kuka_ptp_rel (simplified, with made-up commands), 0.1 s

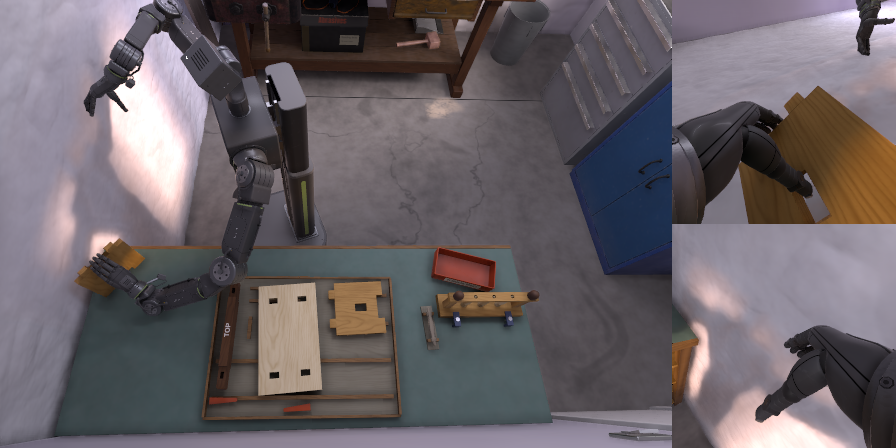R joints 138 63 -105 129 -97 70 -109, 457 -175 348, 20 17 -97, 98 3 20, 81, tips 13 -10 103, 18 89 104, 3 90 105, -11 90 102, -24 88 86. L joints 47 50 -66 62 30 66 43, 611 253 136, 61 -78 -14, -6 13 -99, 81, tips 13 10 103, 17 -89 104, 3 -89 105, -11 -90 103, -24 -87 86. Torso joints 641. Base. Camera 97 869 1306, -19 -38 -90, -93 35 5

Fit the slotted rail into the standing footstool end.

L: PTP_REL {A1 -0.18, A2 0.34, A3 0.05, A4 0.27, A5 0.07, A6 0.11, A7 -0.01}
